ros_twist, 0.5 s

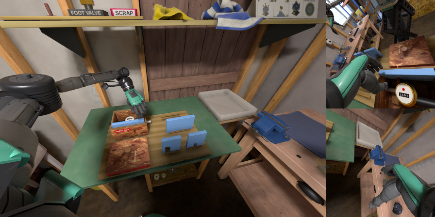R 397 -416 275, 0 0 -100, 100 0 0, 96, tips 15 -12 123, 21 106 124, 4 106 125, -13 107 122, -28 104 102. L 468 347 168, 0 1 -100, 44 90 1, 44, tips 15 -17 124, 21 -76 126, 4 -77 126, -13 -77 122, -27 -79 109. Base. Camera 92 32 570, 73 29 -62, 36 -93 -1

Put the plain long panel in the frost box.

right_twist: {linear: {x: 0.000, y: 0.000, z: 0.000}, angular: {x: 0.00, y: 0.00, z: 0.00}}
right_gripper: {position: 0.096}
right_thumb: {thumb_x: 0.000, thumb_y: 0.000, thumb_z: 0.000}
right_index: {index_x: 0.000, index_y: 0.000, index_z: 0.000}
right_middle: {middle_x: 0.000, middle_y: 0.000, middle_z: 0.000}
right_ring: {ring_x: 0.000, ring_y: 0.000, ring_z: 0.000}
right_little: {little_x: 0.000, little_y: 0.000, little_z: 0.000}
left_twist: {linear: {x: 0.030, y: -0.063, z: -0.003}, angular: {x: 0.00, y: 0.00, z: 0.70}}
left_gripper: {position: 0.045}
left_thumb: {thumb_x: 0.000, thumb_y: 0.000, thumb_z: 0.000}
left_index: {index_x: 0.000, index_y: 0.000, index_z: 0.000}
left_middle: {middle_x: 0.000, middle_y: 0.000, middle_z: 0.000}
left_ring: {ring_x: 0.000, ring_y: 0.000, ring_z: 0.000}
left_little: {little_x: 0.000, little_y: 0.000, little_z: 0.000}
cmd_vel: {linear: {x: 0.000, y: 0.000}, angular: {z: 0.000}}
